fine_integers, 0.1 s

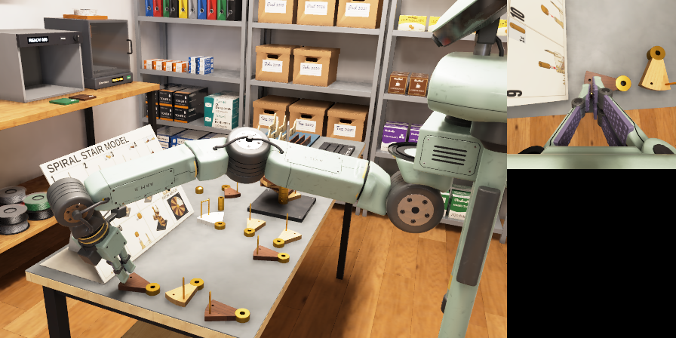R 767 292 49, 2 -50 -87, -100 -5 0, 3. Base. Camera 130 910 604, 44 -83 -34, -88 -48 4
76716,29213,4862,19773,-18854,5299,315,0,0,0

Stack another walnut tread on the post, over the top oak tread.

76677,29046,6208,20049,-18624,5378,1,0,5,1
